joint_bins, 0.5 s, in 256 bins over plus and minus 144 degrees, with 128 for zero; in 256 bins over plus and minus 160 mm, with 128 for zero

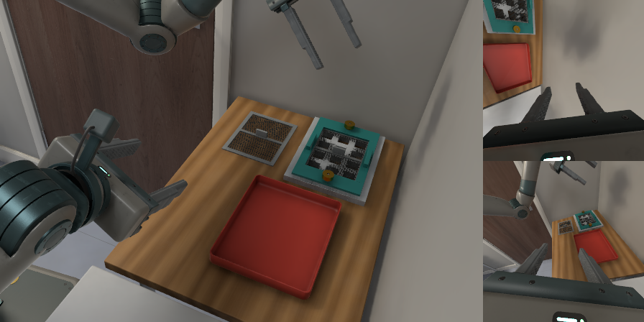R joints 49 36 -54 117 -95 55 1, 535 27 1071, 7 85 -52, 89 -29 -36, 80. L joints 41 30 2 100 56 -93 107, 744 342 1141, 64 -44 -63, 75 19 63, 63. Torso joints 810. Base. Camera 761 -407 1515, -17 73 -66, 96 27 6

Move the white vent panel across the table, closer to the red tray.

124 123 122 128 113 136 152 141 123 135 120 120 127 139 90 56 128 128 128 128
